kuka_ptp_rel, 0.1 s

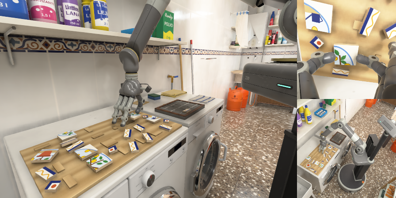R joints 39 48 10 100 -23 38 -91, 535 -290 53, 0 1 -100, 51 86 1, 46, tips 0 -37 160, 30 105 172, 0 32 161, -30 96 176. Torso joints 875. Base. Camera 425 402 324, 5 -96 -27, -100 -4 -1

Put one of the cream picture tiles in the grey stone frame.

PTP_REL {A1 0.22, A2 -0.43, A3 -0.13, A4 0.24, A5 0.29, A6 0.15, A7 0.40}
GRIP(30.9)
